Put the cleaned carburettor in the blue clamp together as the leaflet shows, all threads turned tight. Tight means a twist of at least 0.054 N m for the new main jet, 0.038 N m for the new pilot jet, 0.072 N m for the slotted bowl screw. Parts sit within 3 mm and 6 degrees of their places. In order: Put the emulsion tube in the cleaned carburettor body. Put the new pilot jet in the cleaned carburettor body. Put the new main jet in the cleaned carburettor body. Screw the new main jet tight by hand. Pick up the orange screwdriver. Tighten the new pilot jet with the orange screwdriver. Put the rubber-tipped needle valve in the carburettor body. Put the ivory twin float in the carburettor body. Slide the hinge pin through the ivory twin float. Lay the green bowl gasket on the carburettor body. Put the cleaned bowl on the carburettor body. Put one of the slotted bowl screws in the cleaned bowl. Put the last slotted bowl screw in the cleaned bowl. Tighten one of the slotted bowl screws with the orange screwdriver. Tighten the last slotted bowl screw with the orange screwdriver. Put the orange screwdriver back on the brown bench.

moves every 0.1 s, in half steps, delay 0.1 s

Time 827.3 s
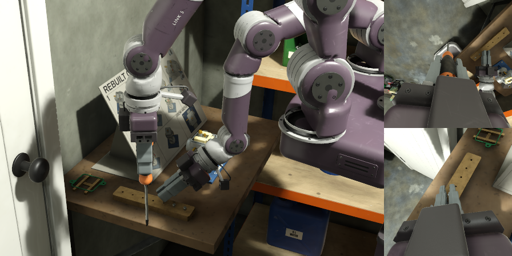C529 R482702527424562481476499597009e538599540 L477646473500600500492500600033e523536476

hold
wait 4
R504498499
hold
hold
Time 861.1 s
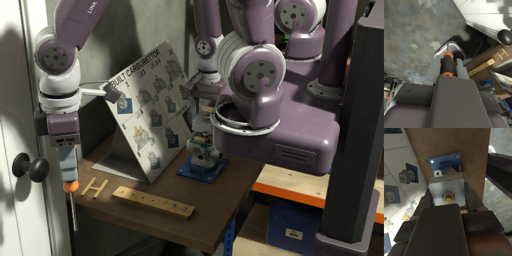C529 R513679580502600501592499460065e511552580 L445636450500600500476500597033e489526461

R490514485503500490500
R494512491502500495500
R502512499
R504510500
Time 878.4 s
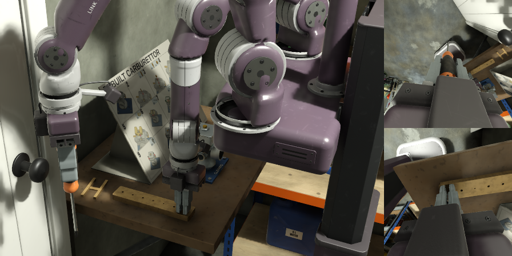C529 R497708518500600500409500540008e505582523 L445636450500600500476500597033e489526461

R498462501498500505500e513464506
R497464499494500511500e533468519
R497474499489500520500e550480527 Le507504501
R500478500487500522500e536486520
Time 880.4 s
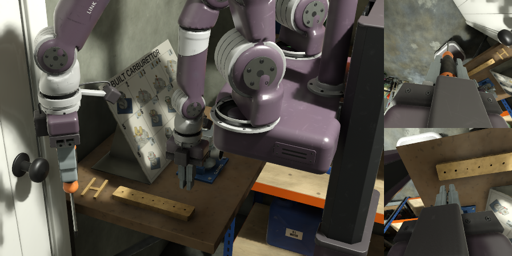C529 R500693531500600500407500536008e513568536 L445636450500600500476500597033e489526461

R526460582e531462567 Le500502500
R526460582
R524460581500502500500
R524460581500504500500
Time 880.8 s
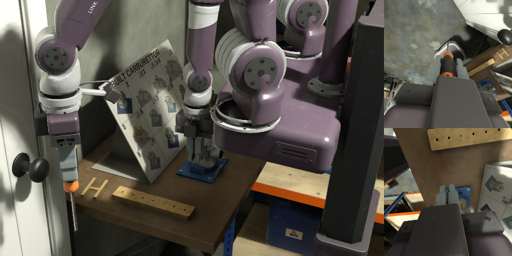C529 R505685547500600500406500535008e517561547 L445636450500600500476500597033e489526461

R523462579500506500500
R520468565500506500500e526472548
R517478547500506500500
R510488526
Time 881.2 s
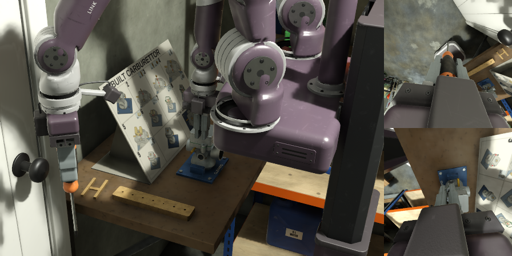C529 R509677563500600499408500539008e524552562 L445636450500600500476500597033e489526461

hold
R501498502502500499500
hold
hold
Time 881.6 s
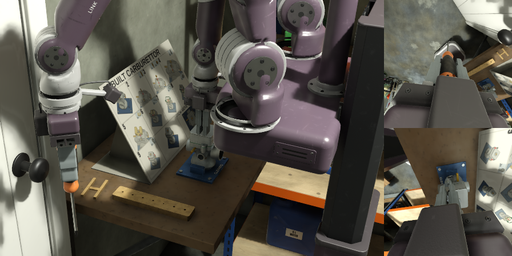C529 R509677564500600500408500540008e524552562 L445636450500600500476500597033e489526461

R504512499
R504524499
R502528499
R502526499
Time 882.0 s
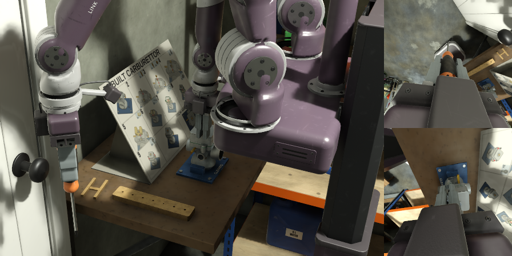C529 R510680564500600500408500540008e522554562 L445636450500600500476500597033e489526461

R502518499
R502508499
R503506501
R503506501
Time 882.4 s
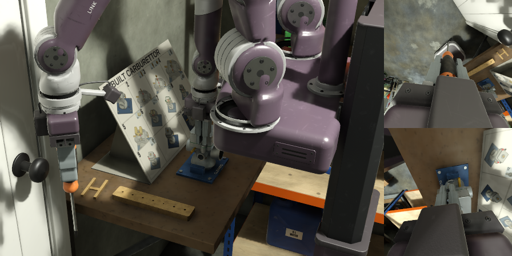C529 R509684564500600500408500540008e520559562 L445636450500600500476500597033e489526461

R502506499
R502504499
R503504501
R503506501
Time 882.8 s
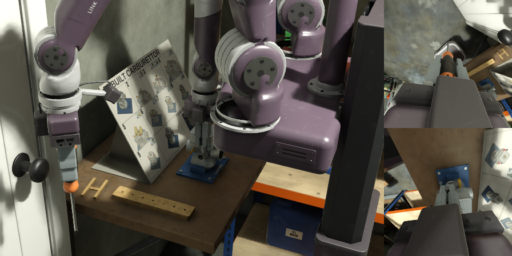C529 R509686564500600500408500540008e519560562 L445636450500600500476500597033e489526461

hold
hold
R504500500
hold
R504500500500500500508
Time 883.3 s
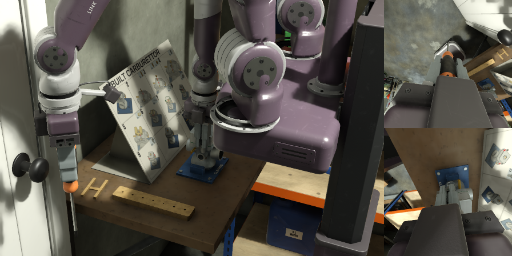C529 R509686564500600500408500540008e520561562 L445636450500600500476500597033e489526461

hold
hold
hold
hold
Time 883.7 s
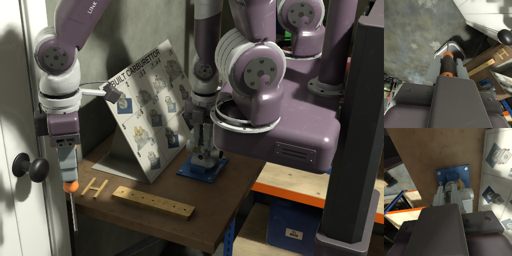C529 R509686564500600500408500540016e520561562 L445636450500600500476500597033e489526461

hold
R503486501e494486500 L515498520500506500500e500502500
R503472501500500500534e496472501 L528498543500514500500e519492520
R504458509500506500500e519462503 L540498568500522500500e530488533
R511448522500514500500 L551498585500528500500
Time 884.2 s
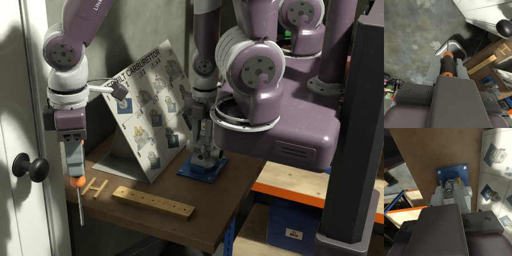C529 R509681564500600500409500541050e521555563 L449636459500600499486500599033e493524465

R523450551500536500500 L559498593500534500500
R531460582500560500500 L557498594502538499500
R537474597500570500500 L554498592504540499500
R538486601500572500500 L554500592504542499500
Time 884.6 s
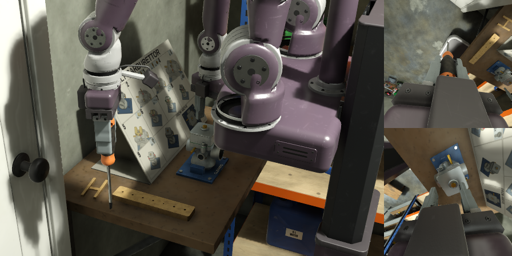C529 R514672577499600500427500568050e527548570 L460636477499600499510501600033e499522472

R536494602499570498500 L554500592502546499500
R539498603501568497500 L554500591502548499500
R542502604501564497500e536510557 L555500590502548499500
R539504603502560499500 L554500591501548497500
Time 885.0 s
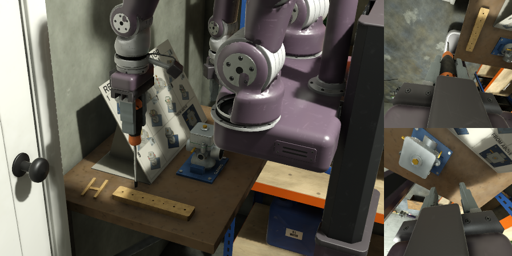C529 R524671603499600499476501597050e537548588 L473636500499600499547502588033e507521481

R539504603504556499500 L554500592503550497500
R538502601503550497500 L554500592504548499500
R533504582501540497500 L552500591502544499500
R523502558502528499500 L552500591501542497500
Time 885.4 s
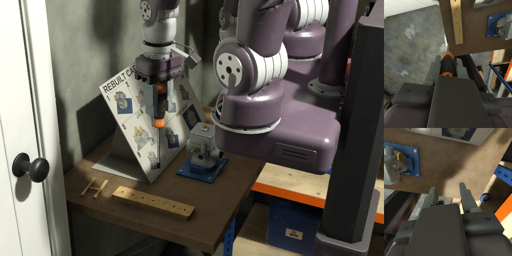C529 R532672624500600499513501599050e544552599 L485637521499600499576502565033e510523490

R512500530502514499500 L552500591503540497500
R506500509 L553500589504538499500
L554500591502534499500
L554500591501530497500
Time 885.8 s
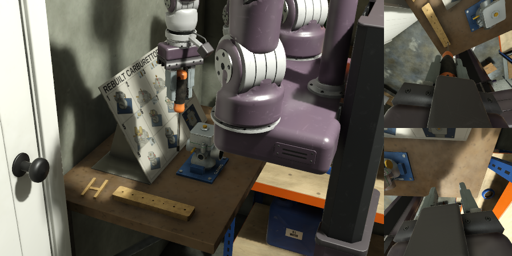C529 R533673628500600499519501598050e545553601 L497637541499600499591502541033e514526501

L554500591501528497500
L552502593504526499500
L549508586504520499500
L542514574502516499500
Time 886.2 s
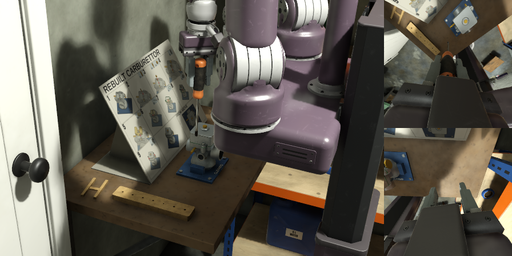C529 R533673628500600500519500598050e545553601 L509638561499600499597501523033e518531514

L527522545502510499500
L510526515
L500516500
L499504496
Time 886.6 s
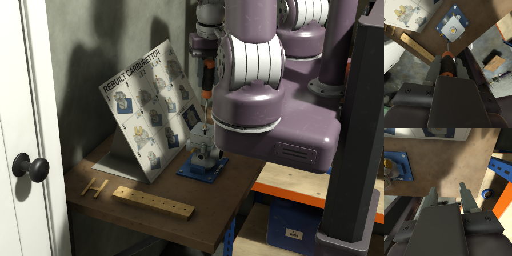C529 R533673628500600500519500598050e545553601 L512643567500600499598500519033e519535519

hold
hold
hold
hold
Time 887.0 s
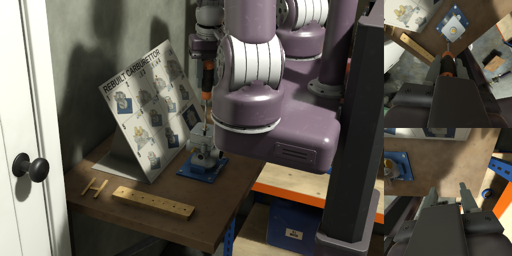C529 R533673628500600499519501598050e545553601 L512643567500600500598500519033e519536520

R499496496 L500498496
R498496494 L498498494
hold
hold
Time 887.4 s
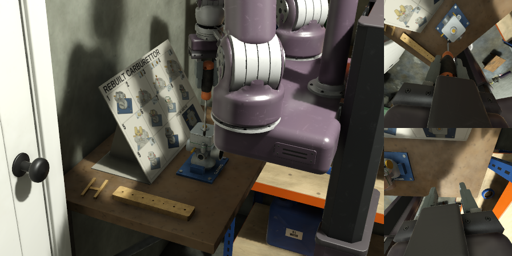C529 R533673628500600500519500598050e544552601 L512643567500600500598500519033e519536520

hold
L502508499500508500500
L500516500500514500500
L499520498
L499520496
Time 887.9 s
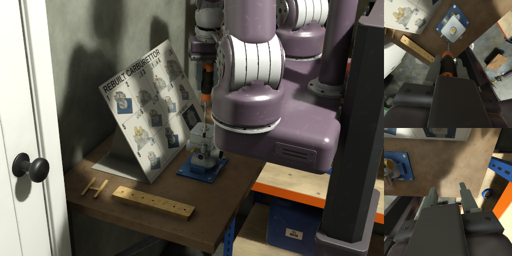C529 R533673628500600500519501598050e544552601 L511646568500600500599500513033e518538521

L501512497
L501506497
L500506496
L500504496
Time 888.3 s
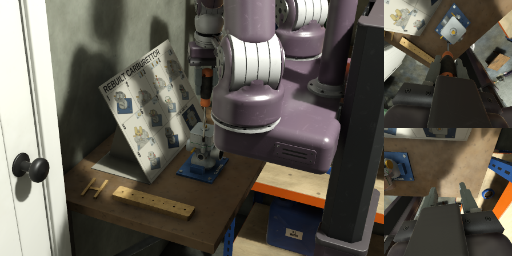C529 R533673628500600500519500598050e544552601 L511649568500600500599500513033e518539522

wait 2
R499498498
L501500497
L503500501
L506500504
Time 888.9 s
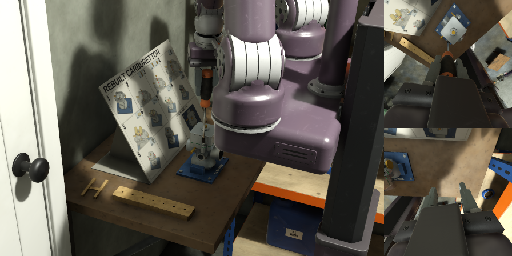C529 R533673628500600500519501598050e544553601 L511649568500600500599500513033e518539522

hold
L503500503504502499500
L502502499503508497500
L500504496503512497500
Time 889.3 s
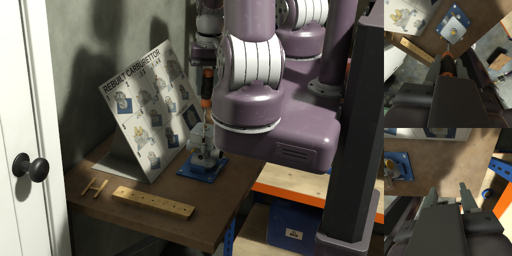C529 R533672628500600500519500598050e544553601 L512649568499600499599501512033e518540523

L500504494504508499500
L499500496502504499500
hold
hold
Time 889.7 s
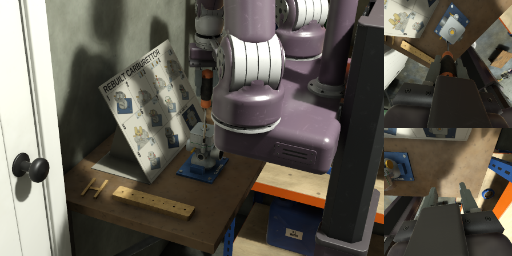C529 R533673628500600500519501598050e544553601 L512649568500600500600500506033e518539523

L501500497500542500500
L501500497500586500500
L503500497500602500500
L500500496502604499500
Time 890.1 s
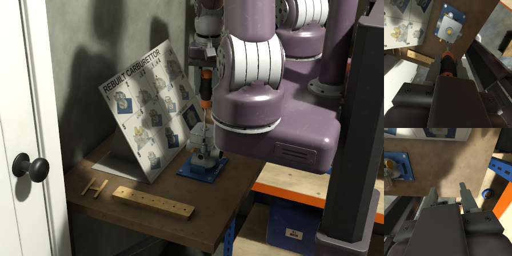C529 R533673628500600500519501598050e544553601 L512649568500600500597500475033e518539523

L500500496502604499500
L501500497500602500500
L501500497500600500500
L501498497502592499500
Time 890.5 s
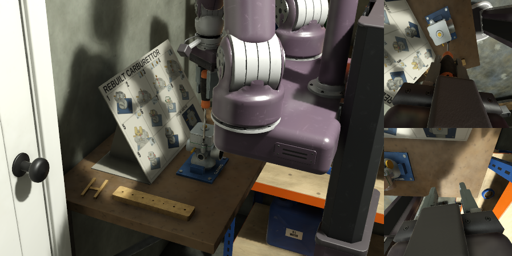C529 R533672628500600500519500598050e544553601 L512649567500600500550500413033e518539523

L501494497502552499500
L499492498500500500500
L499492498501444502500
L502496499501402502500
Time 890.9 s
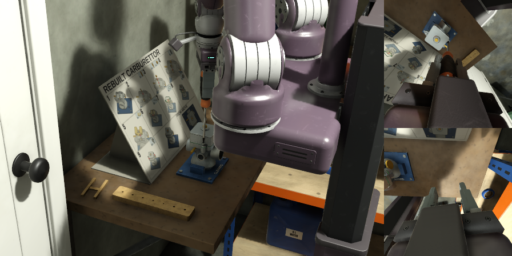C529 R533673628500600499519501598050e544552601 L512649567500600500520500402033e518539522

L502498499500386500500
L499498498500386500500
L499498498501384502500
L501498497501384502500
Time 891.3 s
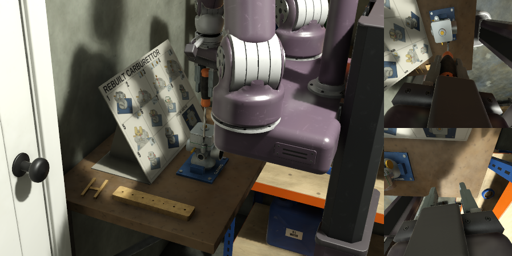C529 R533673628500600500519501598050e544552601 L512649568500600500581500442033e518539522

L501498497500386500500
L499498498500384500500
L499498498501384502500
L499498498501384502500
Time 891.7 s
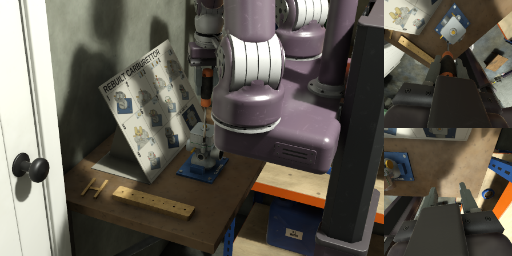C529 R533673628500600500519501598050e544552601 L511649568500600500593500537033e518539523

L501498497501382502500
L500498496501384502500
L500498494503386501500
L498500494502392499500
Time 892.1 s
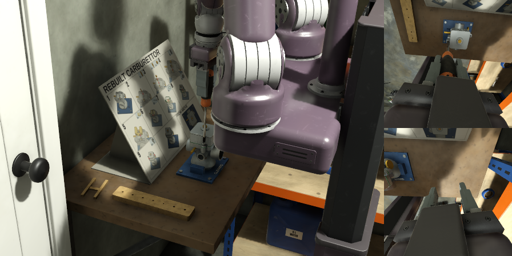C529 R533673628500600499519501598050e544552601 L511649568500600500528500596033e518539522

L501502497500434500500
L502502499500476500500
L500500500
L496500501
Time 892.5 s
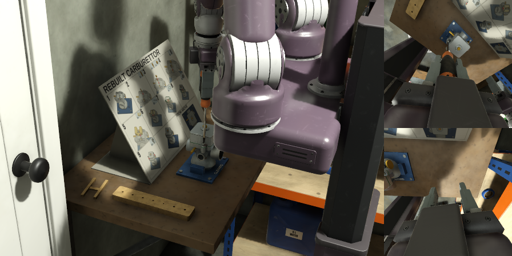C529 R533672628500600500519500598050e544552601 L511649567500600500487500599033e518539523

L496500501
L497500499503502501500
L501502497503508501500
L505504496501512502500
